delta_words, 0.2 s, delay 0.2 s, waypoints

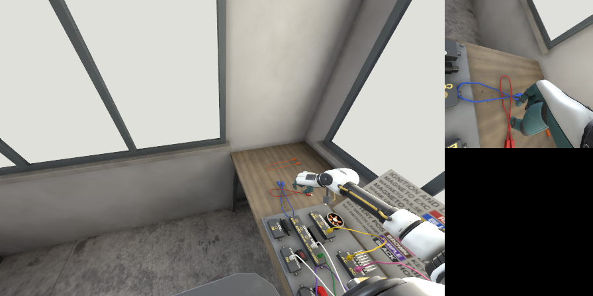R 385 639 444, 14 97 17, -80 1 60, 13, tips 15 27 125, 15 67 126, 7 44 74, -10 40 66, -21 39 60. Base. Camera 738, -1 63 77, 100 1 0

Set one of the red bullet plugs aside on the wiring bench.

R right 23 down 7 away 37 tipaway 8 cw 24 tipright 9 close 1t500500500i500500500m500500500r500500500l500500500 B500500500
